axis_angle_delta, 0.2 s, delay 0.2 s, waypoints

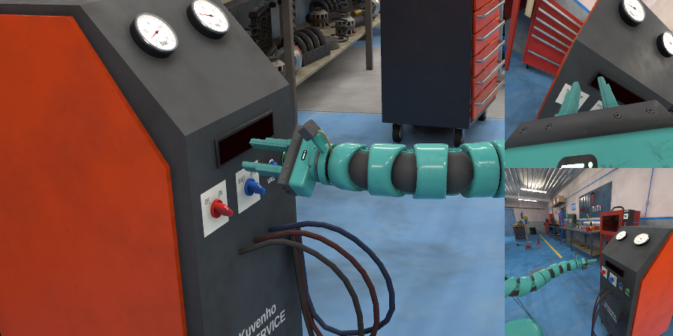R 719 -185 816, 98 -18 0, -12 -70 71, 33. Camera 218 1106 1272, 34 -88 -33, -94 -34 -7

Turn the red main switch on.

position: 0.0 0.0 -4.0
